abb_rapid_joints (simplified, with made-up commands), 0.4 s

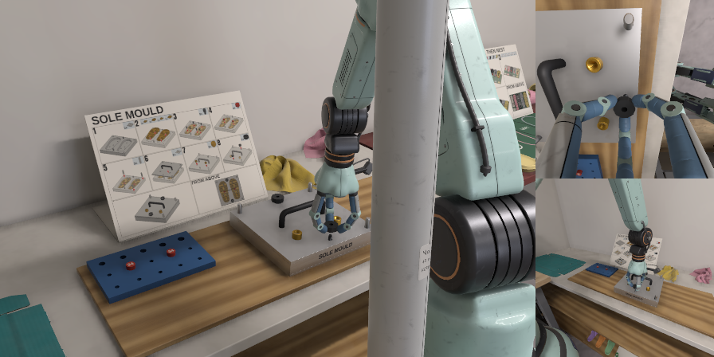R joints 20 24 120 6 27 -173, 385 -145 89, 2 -1 -100, -85 52 -3, 26, tips 0 -21 147, 18 10 147, -19 11 146. Torso joints 280. Base. Camera -297 527 657, 73 -53 -44, -58 -82 3
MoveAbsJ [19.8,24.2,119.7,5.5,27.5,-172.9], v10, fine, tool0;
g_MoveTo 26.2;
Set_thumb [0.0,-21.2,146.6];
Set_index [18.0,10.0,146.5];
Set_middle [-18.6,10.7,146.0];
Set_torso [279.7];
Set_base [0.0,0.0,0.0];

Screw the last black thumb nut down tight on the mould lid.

MoveAbsJ [19.7,25.1,119.8,5.7,26.4,-173.1], v20, fine, tool0;
g_MoveTo 10.7;
Set_thumb [-1.0,-11.7,142.4];
Set_index [8.2,6.0,141.5];
Set_middle [-4.9,1.6,139.1];
Set_base [-0.1,-0.2,0.0];
